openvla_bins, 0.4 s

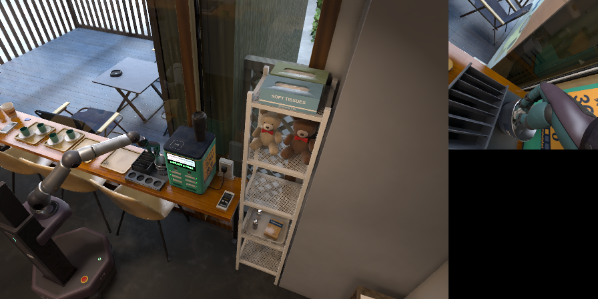R -460 39 1924, 15 84 52, 58 -51 64, 0, tips 14 35 126, 24 50 126, 7 50 126, -10 43 56, -22 42 51. Base. Camera 1474, 0 -73 -68

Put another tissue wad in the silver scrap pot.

148 144 133 127 128 126 0 128 128 128 128 128 128 128 128 128 128 128 128 128 128 128 128 128 128
